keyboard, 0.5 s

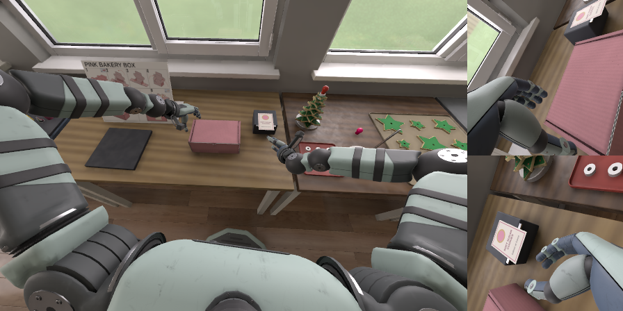R 162 537 417, -61 16 78, 58 76 30, 27, tips 13 20 104, 20 60 105, 5 59 105, -9 34 55. L -176 494 472, 5 100 8, -53 9 -84, 72, tips 13 3 104, 17 -81 105, 4 -82 105, -11 -82 102. Base. Head 7 58. Camera 662, 0 85 53, 100 0 0

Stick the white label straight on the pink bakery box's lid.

R> f6 w4 k8 e3 j19 z5
